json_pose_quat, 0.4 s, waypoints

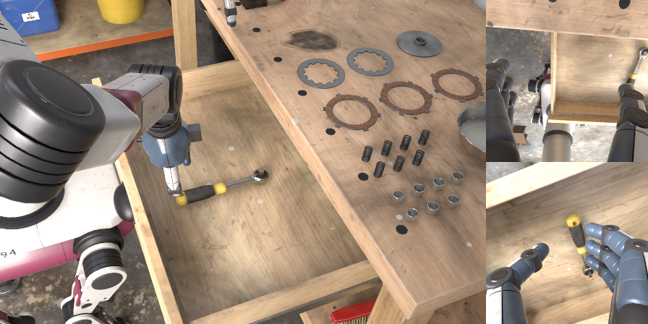R 339 -307 120, 10 13 -99, 23 96 15, 45, tips 0 -32 145, 23 30 147, 0 30 147, -23 30 147. L 531 -12 274, 0 0 -100, 0 -100 0, 126, tips 0 76 145, 23 -74 147, 0 -74 147, -23 -74 147. Camera 199 -941 844, 27 63 -73, 93 -37 3
{"right": {"position": [0.339, -0.307, 0.120], "rotation": [0.044, 0.117, 0.990, 0.070], "gripper": 0.045, "thumb": [0.000, -0.032, 0.145], "index": [0.023, 0.030, 0.147], "middle": [0.000, 0.030, 0.147], "ring": [-0.023, 0.030, 0.147]}, "left": {"position": [0.531, -0.012, 0.274], "rotation": [0.000, -1.000, 0.000, -0.001], "gripper": 0.126, "thumb": [0.000, 0.076, 0.145], "index": [0.023, -0.074, 0.147], "middle": [0.000, -0.074, 0.147], "ring": [-0.023, -0.074, 0.147]}}

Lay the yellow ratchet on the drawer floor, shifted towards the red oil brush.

{"right": {"position": [0.410, -0.280, 0.060], "rotation": [-0.008, 0.001, 1.000, 0.004], "middle": [0.000, 0.031, 0.147], "ring": [-0.023, 0.031, 0.147]}, "left": {"rotation": [0.000, -1.000, 0.000, 0.000]}}
